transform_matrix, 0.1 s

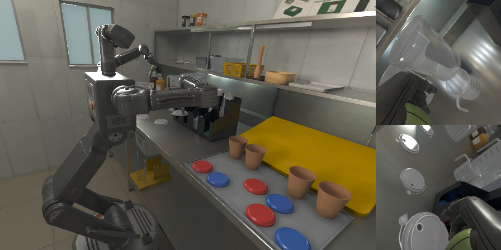R 442 14 147, 16 -4 -99, 21 98 -1, 51, tips 15 2 124, 14 92 125, 6 44 66, -10 41 60, -21 41 54. L 487 451 297, 3 17 -99, -100 9 -1, 69, tips 15 12 123, 15 -101 125, 6 -43 74, -9 -41 66, -21 -39 59. Base. Camera -211 -995 512, 54 76 -36, 83 -56 6
right matrix: -0.965 0.205 0.165 0.442 0.201 0.979 -0.042 0.014 -0.170 -0.007 -0.985 0.147; gripper: 0.051; thumb: 0.015 0.002 0.124; index: 0.014 0.092 0.125; middle: 0.006 0.044 0.066; ring: -0.010 0.041 0.060; little: -0.021 0.041 0.054
left matrix: -0.088 -0.996 0.026 0.487 -0.981 0.091 0.168 0.451 -0.170 -0.010 -0.985 0.297; gripper: 0.069; thumb: 0.015 0.012 0.123; index: 0.015 -0.101 0.125; middle: 0.006 -0.043 0.074; ring: -0.009 -0.041 0.066; little: -0.021 -0.039 0.059
base: 0.000 0.000 0.000

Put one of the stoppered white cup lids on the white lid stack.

right matrix: -0.915 0.372 0.154 0.466 0.366 0.928 -0.071 -0.001 -0.169 -0.008 -0.986 0.165; gripper: 0.036; thumb: 0.016 0.009 0.125; index: 0.015 0.086 0.126; little: -0.021 0.040 0.055
left matrix: -0.088 -0.996 0.026 0.487 -0.981 0.091 0.169 0.451 -0.171 -0.010 -0.985 0.297; thumb: 0.015 0.012 0.124; index: 0.015 -0.105 0.124; middle: 0.006 -0.044 0.074; ring: -0.009 -0.040 0.065
